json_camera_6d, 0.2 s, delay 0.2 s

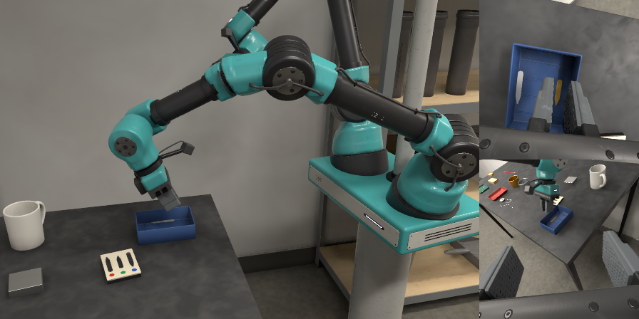R -46 -236 1431, -49 62 -62, -85 -15 51, 94. L -166 101 1190, 42 79 45, 23 38 -89, 16. Camera 656, 0 -92 -39
{"right": {"position": [-0.046, -0.236, 1.431], "rotation": [-0.224, -0.774, -0.592, -0.845, -0.148, 0.514], "gripper": 0.094}, "left": {"position": [-0.166, 0.101, 1.190], "rotation": [0.879, -0.477, 0.023, 0.232, 0.384, -0.894], "gripper": 0.016}}

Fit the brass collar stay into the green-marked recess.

{"right": {"position": [-0.046, -0.236, 1.431], "rotation": [-0.224, -0.774, -0.592, -0.845, -0.148, 0.514], "gripper": 0.094}, "left": {"position": [-0.171, 0.131, 1.196], "rotation": [0.873, -0.486, 0.026, 0.240, 0.383, -0.892], "gripper": 0.013}}
